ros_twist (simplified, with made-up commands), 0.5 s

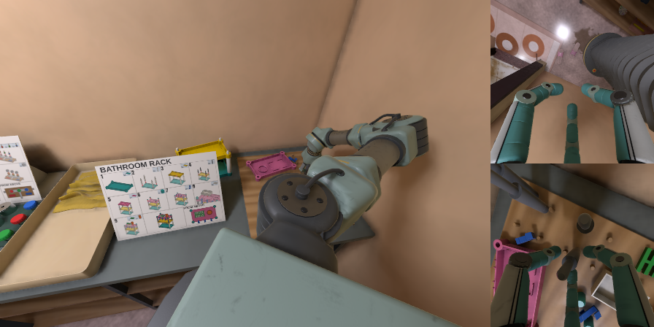R 8 -787 74, -2 -35 -94, -46 83 -31, 40, tips 0 -28 147, 24 14 147, -24 14 147. L 299 324 361, 0 0 -100, 0 -100 0, 34, tips 0 25 146, 21 -12 147, -21 -12 147. Base. Head -67 43. Camera 55 -78 681, 29 -68 -68, -92 -39 0

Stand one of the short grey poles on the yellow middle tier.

right_twist: {linear: {x: 0.000, y: 0.000, z: 0.000}, angular: {x: 0.00, y: 0.00, z: 0.00}}
right_gripper: {position: 0.020}
right_thumb: {thumb_x: 0.000, thumb_y: 0.012, thumb_z: 0.000}
right_index: {index_x: -0.012, index_y: -0.008, index_z: 0.000}
right_middle: {middle_x: 0.012, middle_y: -0.007, middle_z: 0.000}
left_twist: {linear: {x: 0.000, y: 0.000, z: 0.000}, angular: {x: 0.00, y: 0.00, z: 0.00}}
left_gripper: {position: 0.034}
left_thumb: {thumb_x: 0.000, thumb_y: 0.000, thumb_z: 0.000}
left_index: {index_x: 0.000, index_y: 0.000, index_z: 0.000}
left_middle: {middle_x: 0.000, middle_y: 0.000, middle_z: 0.000}
cmd_vel: {linear: {x: 0.000, y: 0.000}, angular: {z: 0.000}}
head: {pan: 0.00, tilt: 0.00}
